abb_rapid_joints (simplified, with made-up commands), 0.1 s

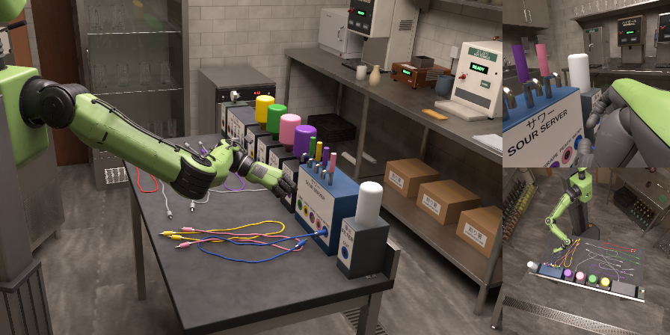R joints -12 66 96 -98 148, 358 -681 174, 35 -62 -71, -66 -70 29, 7, tips 18 31 106, 18 63 108, 6 43 74, -10 40 66. Torso joints 778. Base. Camera -915 -827 845, 89 19 -42, 22 -97 4
MoveAbsJ [-11.8,66.1,95.6,-97.8,148.3], v10, fine, tool0;
g_MoveTo 7.5;
Set_thumb [17.6,30.7,106.5];
Set_index [17.7,63.2,107.9];
Set_middle [6.2,43.3,74.2];
Set_ring [-9.7,39.9,66.1];
Set_torso [778.4];
Set_base [0.0,0.0,0.0];

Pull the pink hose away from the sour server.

MoveAbsJ [-11.8,66.4,95.9,-98.0,148.4], v20, fine, tool0;
g_MoveTo 7.8;
Set_thumb [17.6,30.4,106.4];
Set_index [17.4,63.0,108.0];
Set_middle [6.1,43.2,73.5];
Set_ring [-9.8,39.9,66.2];
Set_torso [772.9];
Set_base [0.1,0.0,0.0];
